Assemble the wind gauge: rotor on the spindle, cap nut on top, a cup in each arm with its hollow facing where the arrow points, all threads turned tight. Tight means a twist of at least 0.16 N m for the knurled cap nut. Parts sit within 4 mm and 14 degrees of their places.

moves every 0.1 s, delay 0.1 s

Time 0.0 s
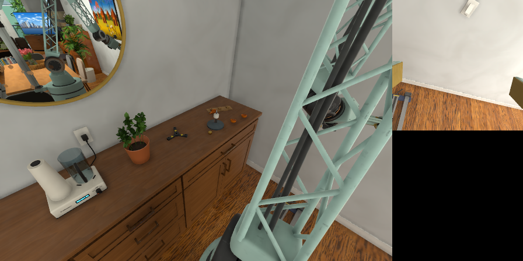C537 R661599391580552531555459428176e563449321

hold
R499501503499499500500
R497502508498497500500
R493504516496494499500
R488506525494491498500
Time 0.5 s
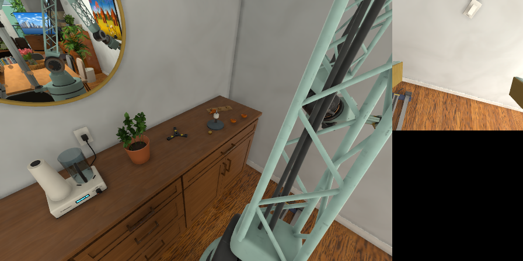C537 R660599393579552532557457430176e563450322

R483508533491487498500
R480509538490485497460
R478509540490483497460
R476510542490483497460
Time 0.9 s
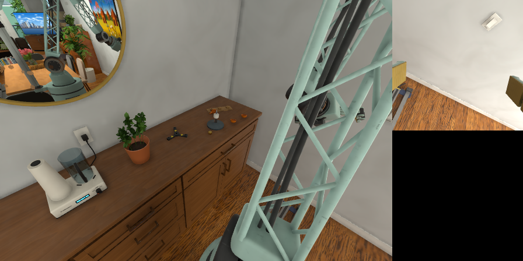C537 R653603407575554539566446448160e563451328

R475510540490483497460
R474510540490482496460
R473510539490482496460
R472510537491482496460
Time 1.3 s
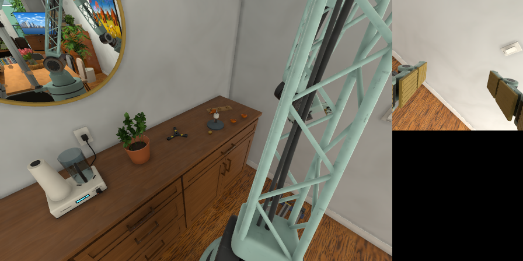C537 R642607423568556547571435474103e561454335

R470510536491482496460
R470510536491482496469
R468510535491481495500
R468509534492481495500
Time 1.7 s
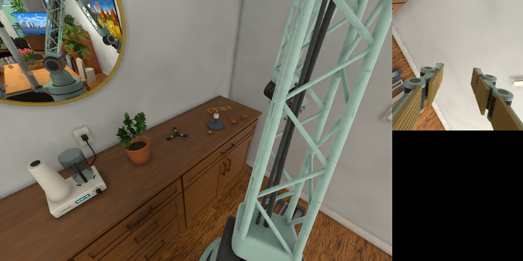C537 R630612438560559554570428501050e559456342

R467510533492482495500
R466511532492482494500
R465510531492482494500
R465510530493482494500
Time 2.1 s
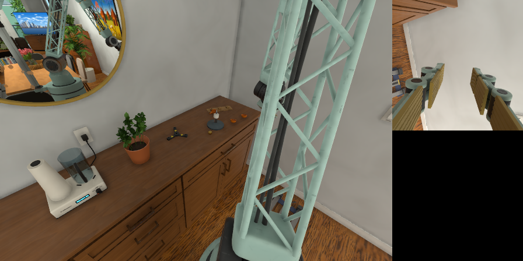C537 R616616452552561560559424527050e556459349

R464510529493481494500
R463510529493481494500
R463510528493482494500
R462511526493482493500
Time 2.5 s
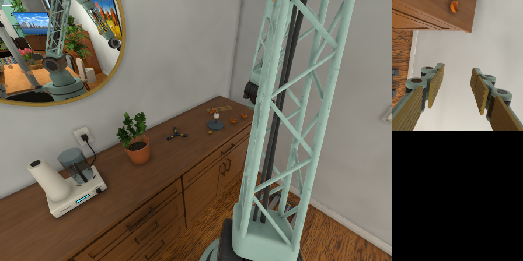C537 R601620464543564564542423548050e552462355

R462510526494482493500
R461510524494481493500
R460511523494481493500
R460511523495482493500
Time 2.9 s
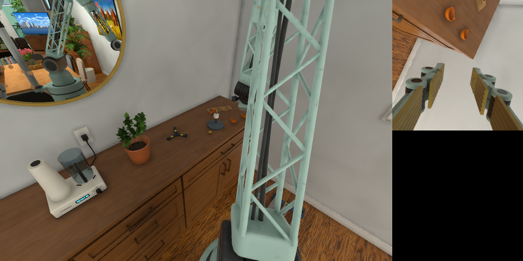C537 R585625474534566567519425564050e547465362

R459510522495482493500
R459510520495482492500
R459510519495481492500
R458511519495481492500
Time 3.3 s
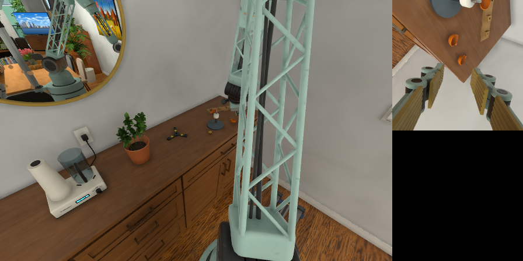C537 R568629483526568569493430571050e541468368

R458511517496482492500
R457511517496482492500
R457512515496482492500
R457511515496481492500
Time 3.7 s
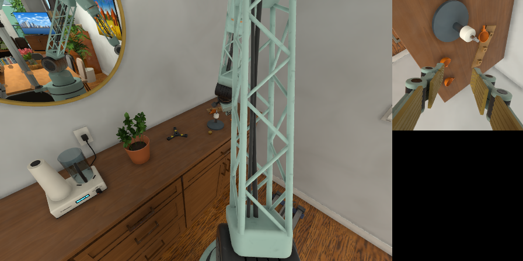C537 R550634490517570569466438571050e535472373

R457512514497481492500
R457512513497482492500
R457511512498482492500
R456512511497482492500
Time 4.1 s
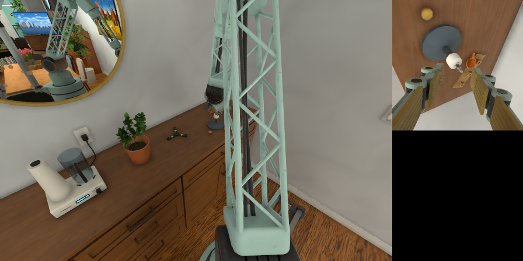C537 R532639496509572569442448562050e528476378

R457514510497481492500
R456513510498481492500
R457513507498482492500
R456513507499482492500
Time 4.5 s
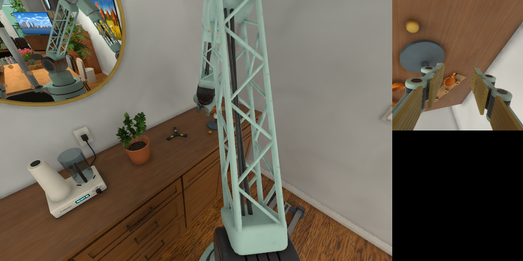C537 R514645500501574567421459546050e521480383

R456514507499482491500
R457514506499482491500
R456516505499482492500
R457516504499482492500
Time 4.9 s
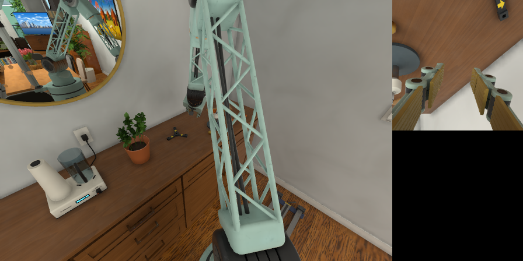C537 R496651502495576565407472525050e512485387

R457517504499482492500
R457519503499482492500
R459520503500482492500
R461523503500482491500
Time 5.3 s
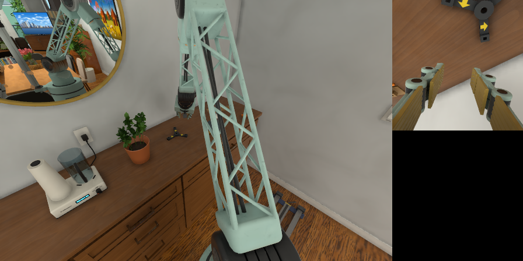C537 R478659504489578561401485500050e503491392

R465525504500483492500
R471526503499485493500
R479521502499488495500
R486515502500492496500
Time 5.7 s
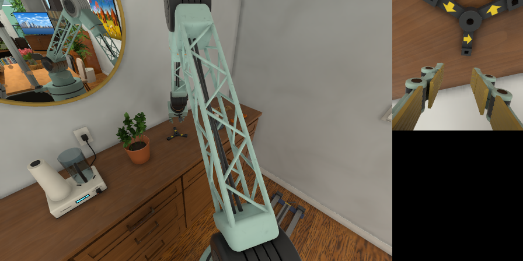C537 R464669505485581557403498477050e495499397

R494508501
R498504500500498500500
hold
hold
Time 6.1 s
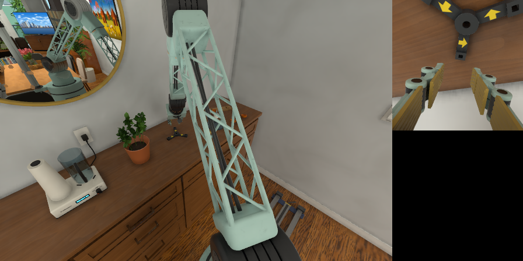C537 R462672505484581556404500472050e493503399

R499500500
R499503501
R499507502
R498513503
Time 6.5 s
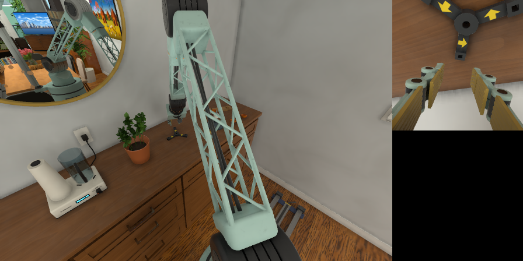C537 R461673506483581556404500472050e493503400

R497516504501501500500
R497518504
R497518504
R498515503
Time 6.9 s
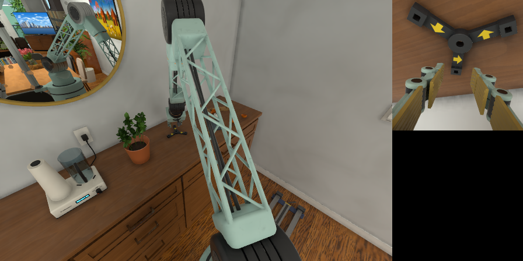C537 R460680507484581557404500473050e492508403

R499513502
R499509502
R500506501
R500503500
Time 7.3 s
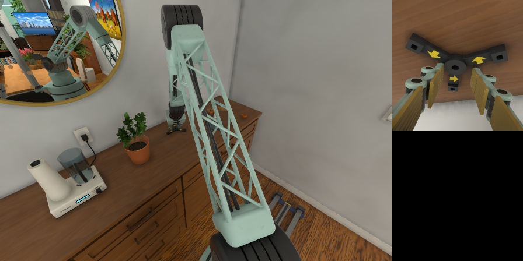C537 R460685508484581557404500473050e491513406

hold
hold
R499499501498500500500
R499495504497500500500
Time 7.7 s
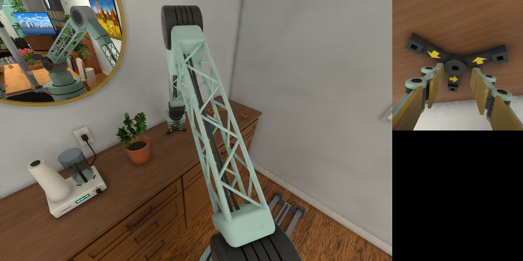C537 R460685508484581557404500473050e490513406

R497489511496499500500
R495485516494499499500
R496484520493500498500
R496486520493500498500
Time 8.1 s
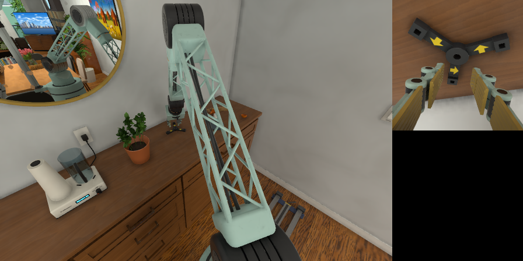C537 R458680513484585551404499472050e491512406

R497488519494499499500
R496491519495499499500
R496498519496500498500
R497507516496500498500
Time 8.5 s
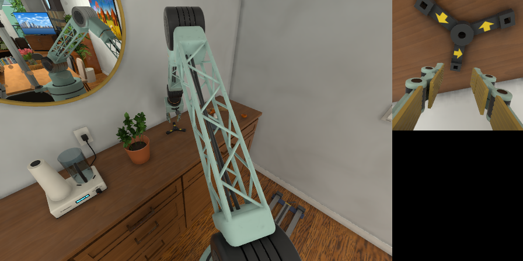C537 R457676521486589543404499471050e492514407

R497516511
R499519507
R499519503
R499515502
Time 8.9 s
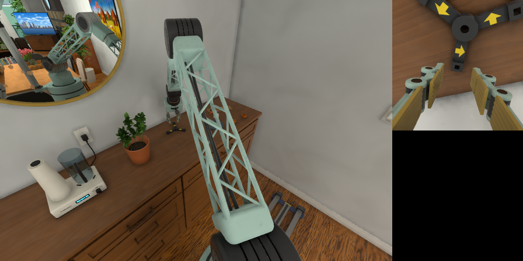C537 R456682526488591539404499471050e491522412

R500510501
R500506501
hold
hold
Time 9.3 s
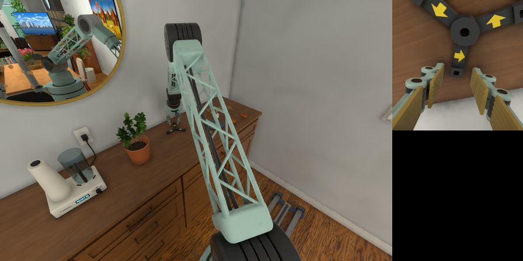C537 R456686526487591540404499471050e490525413

hold
R500500501500501500500
R501499502
R501499502500502499500
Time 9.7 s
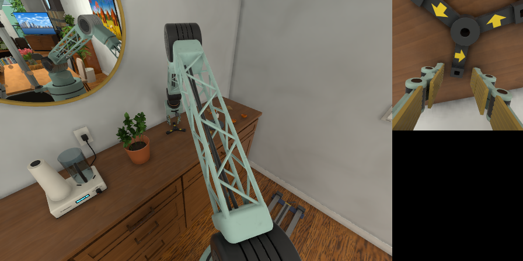C537 R456686526488591540404499472050e490525413

R501498502500502499500
hold
R500500501500501500500
hold
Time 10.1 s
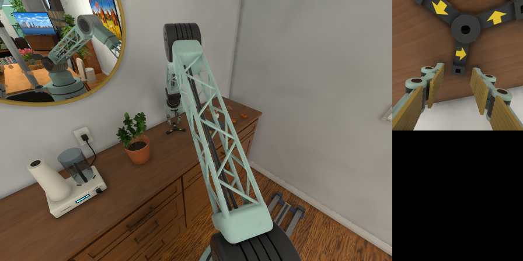C537 R456685527489591541404500474050e490525413

R500500500500500500460
R500499500500500500460
R500500500500500500460
hold
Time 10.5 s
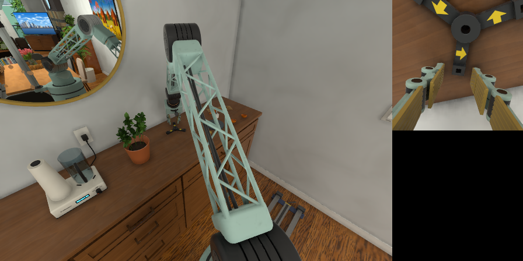C537 R456685527489591541403500474045e490525413

R500500500500500500461
hold
hold
hold
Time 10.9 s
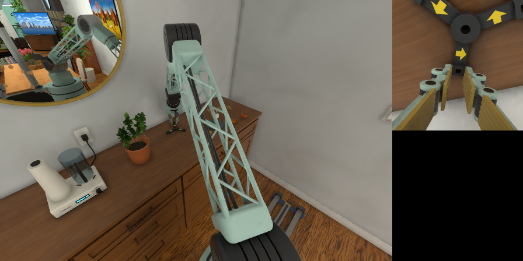C537 R456686527489591541403500474021e490525413

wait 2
R500497500
R501492500500498499500
R505484499500496498500
R509476499499493497500
R517469498497489496500
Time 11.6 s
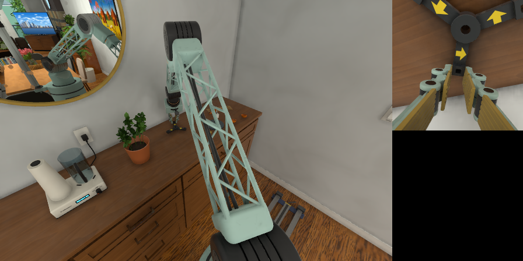C537 R457682527489591541404502472021e490523412

R524465498496486495500
R531465497495484495500
R536467496495483495500
R541470496495482497500
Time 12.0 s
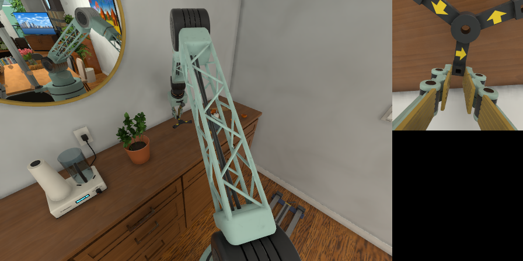C537 R466669526488593536411507454021e498514409

R543471496495482498500
R544474496496482499500
R545476495496482500500
R546478495497482501500
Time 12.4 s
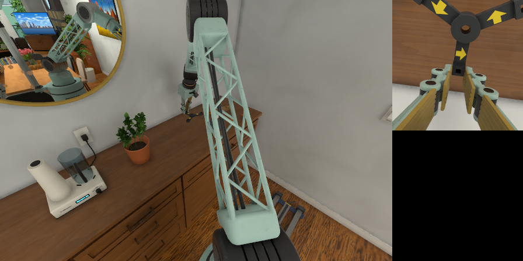C537 R483656524484595527427507432021e512507407

R546479496497482503500
R545482496498482504500
R546485495499482505500
R544488496501483505500
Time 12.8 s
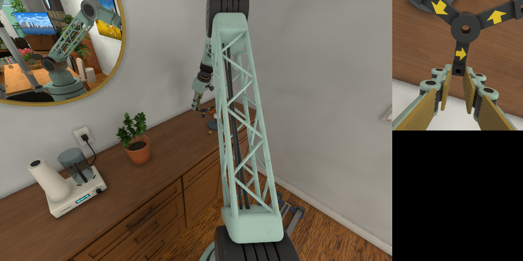C537 R502648522475595519447503415021e527505406

R540492496501484506500
R533497497501487505500
R525501498501490504500
R515504498501494503500
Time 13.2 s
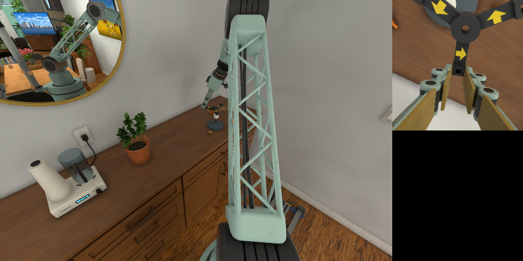C537 R519644521464592514467501406021e541507407

R508503499501497502500
R503502500500499500500
R500501500
hold
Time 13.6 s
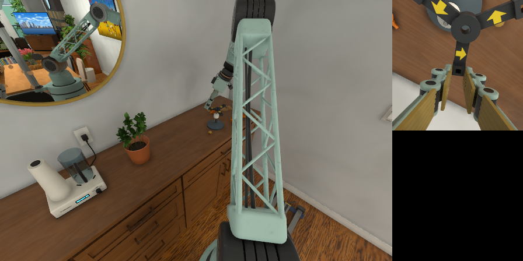C537 R523645520460591512473501404021e546509409

hold
R500501502
R500502506
R500504510
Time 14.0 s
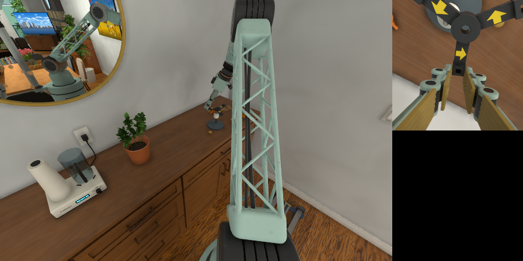C537 R523645521461591512473501404021e546509409

R500505513
R500506515500500501500
R500506514
R500509510
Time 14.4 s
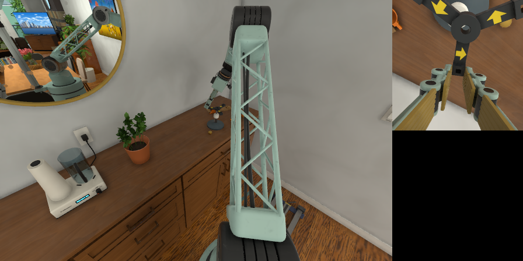C537 R523647526460591511473500404021e546515413

R499510506
R500510503
R500511501
R500511500
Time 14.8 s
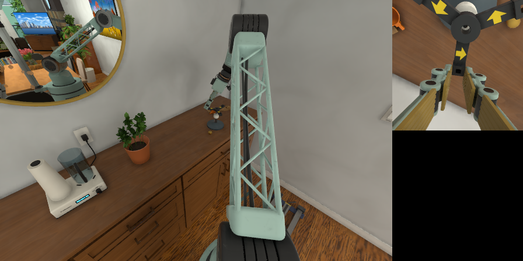C537 R523651529460591511473500404021e546519415

R500511500
R500510500
R500510500
R500507500
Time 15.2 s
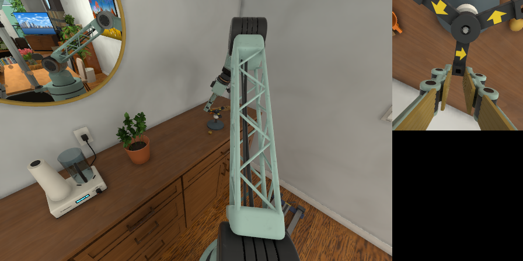C537 R523655529460591511473500404021e546521417

R500505500
hold
hold
hold
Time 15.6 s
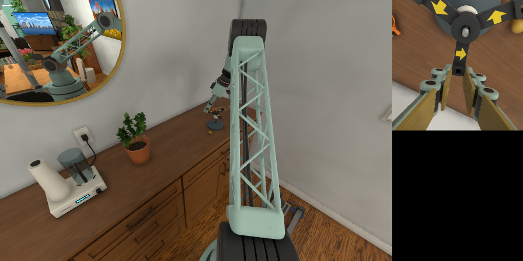C537 R523658529460591511473500404021e546522417

R500500500500500500529
hold
hold
hold
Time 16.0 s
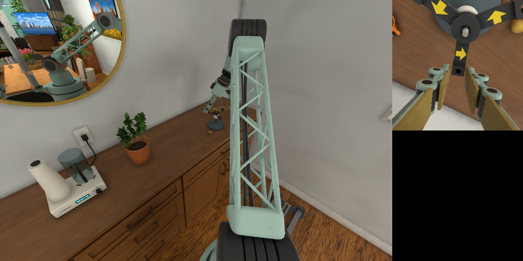C537 R523658529460591511473500404035e546522417

hold
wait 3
R501497499
R502493498500499499500
R503487495501496497500
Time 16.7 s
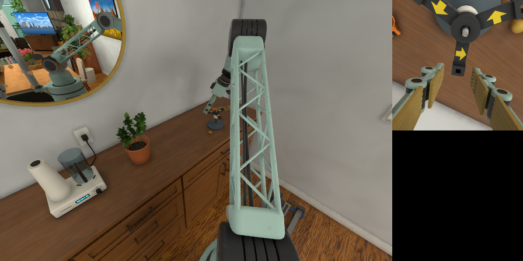C537 R523657529460591511473500404050e547522417

R503484491501494496500
R504483483502491494500
R506486475502488492500
R505493467502486490500
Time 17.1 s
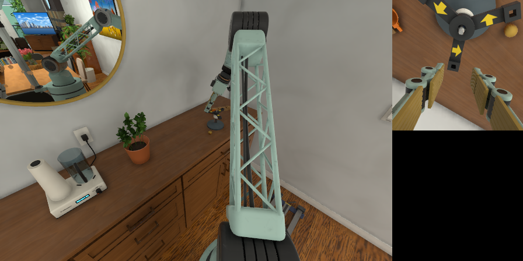C537 R525652525464593511481504402050e545516413

R505500464501484489500
R504509464501483488500
R505515466500483488500
R504523469499484489500
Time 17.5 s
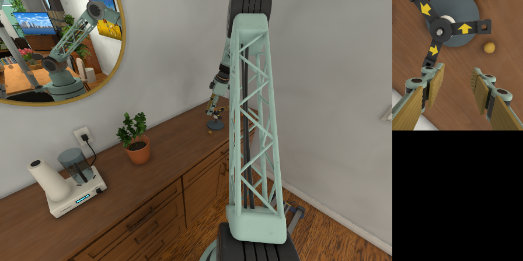C537 R527651511475596508504509401050e541504406

R503528473499484489500
R502533478498483489500
R501535483498483489500
R501535489498484490500
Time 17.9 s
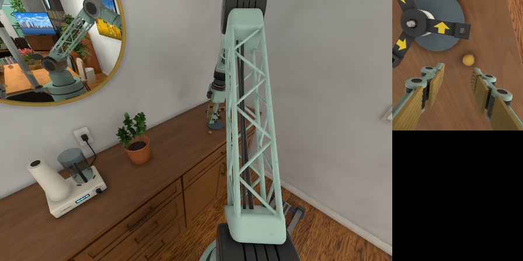C537 R528662499488599504528508404050e536503405

R501531494498487492500
R500522496498490494500
R500514499499494496500
R500506499
